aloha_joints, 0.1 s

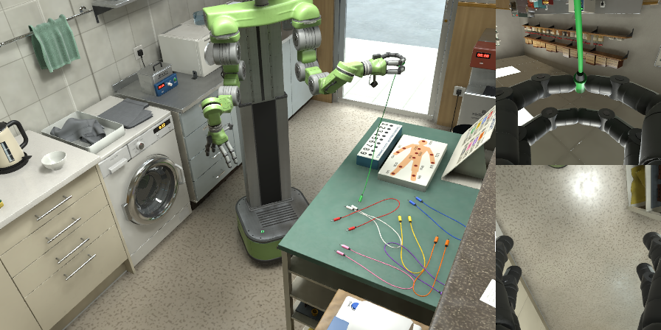R joints 26 -37 95 56 114 157 58, 397 -343 1011, -2 3 -100, 87 48 0, 126, tips 18 -74 147, 18 74 147, -18 74 147, -18 -74 147. L joints -1 0 78 51 -55 -108 -3, 525 440 1356, 4 100 0, -100 4 -1, 6, tips 19 12 131, 18 -10 131, -18 -6 130, -18 6 130. Torso joints 776. Base. Camera 2033 -578 2111, -80 17 -57, 27 96 -9
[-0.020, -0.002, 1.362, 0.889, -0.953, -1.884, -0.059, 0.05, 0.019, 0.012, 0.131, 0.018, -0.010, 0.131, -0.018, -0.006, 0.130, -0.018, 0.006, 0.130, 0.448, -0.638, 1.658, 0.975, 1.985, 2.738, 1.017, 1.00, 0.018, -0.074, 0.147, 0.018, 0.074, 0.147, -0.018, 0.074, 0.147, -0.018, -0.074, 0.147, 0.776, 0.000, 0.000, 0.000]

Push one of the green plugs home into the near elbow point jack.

[0.032, -0.058, 1.359, 0.947, -0.898, -1.834, 0.015, 0.00, 0.019, 0.004, 0.125, 0.018, 0.004, 0.121, -0.018, 0.006, 0.122, -0.018, -0.006, 0.122, 0.447, -0.635, 1.656, 0.975, 1.985, 2.736, 1.018, 1.00, 0.018, -0.074, 0.147, 0.018, 0.074, 0.147, -0.018, 0.074, 0.147, -0.018, -0.074, 0.147, 0.776, 0.000, 0.000, 0.000]
